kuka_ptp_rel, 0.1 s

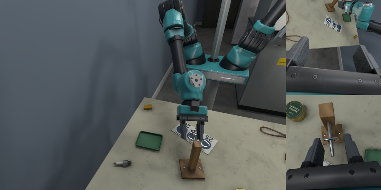R joints -12 58 85 -126 10 -80, 845 24 128, 69 25 -68, 42 -90 9, 44. L joints 2 -4 126 59 15 118, 474 269 338, 76 -40 -52, -19 -89 41, 94. Camera 1189 54 563, -68 -41 -61, -46 88 -8

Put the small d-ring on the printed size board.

R: GRIP(41.4)
